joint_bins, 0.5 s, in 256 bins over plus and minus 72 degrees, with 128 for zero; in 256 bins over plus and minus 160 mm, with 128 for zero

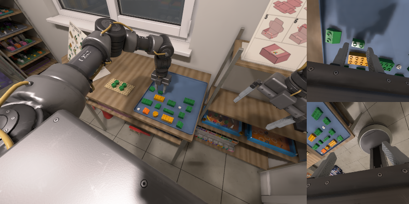R joints 135 22 -130 115 -41 32 -157, 468 -131 286, -5 21 -98, -32 -93 -18, 110. L joints 91 26 -113 72 -69 7 -38, 608 276 48, 0 0 -100, 7 -100 0, 43. Torso joints 712. Camera 115 38 621, 53 31 -79, 51 -86 0

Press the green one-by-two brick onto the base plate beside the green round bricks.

128 128 128 128 128 128 128 255 124 127 127 125 131 126 126 99 128
